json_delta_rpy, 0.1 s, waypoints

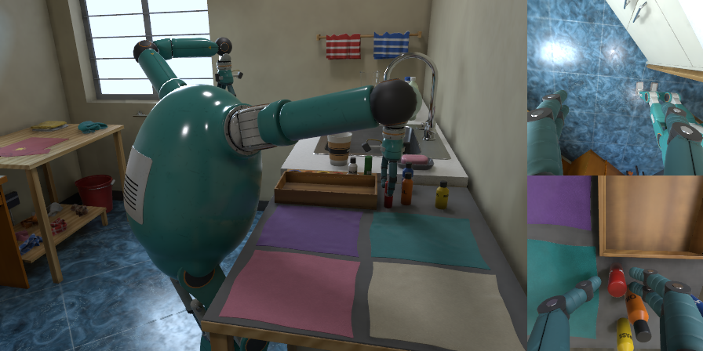R 419 -334 67, 0 1 -100, 67 74 1, 39, tips 0 -29 146, 12 27 146, -12 27 147. L 319 454 206, 0 0 -100, 0 -100 0, 126, tips 0 75 145, 12 -74 147, -12 -74 147. Base. Camera -469 -1082 524, 49 80 -35, 84 -54 -4

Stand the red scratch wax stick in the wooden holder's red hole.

{"right": {"position": {"x": 0.3, "y": -0.8, "z": -0.7}, "rotation": {"roll": 0.0, "pitch": 0.0, "yaw": -0.1}, "grip": 0.29, "thumb": {"thumb_x": 0.0, "thumb_y": 2.6, "thumb_z": 0.0}, "index": {"index_x": 0.0, "index_y": -2.1, "index_z": 0.0}, "middle": {"middle_x": 0.0, "middle_y": -2.6, "middle_z": 0.0}}, "left": {"position": {"x": 0.5, "y": -0.1, "z": -0.7}}, "base": {"forward": -0.1, "left": 0.1, "turn_left": 0.0}}
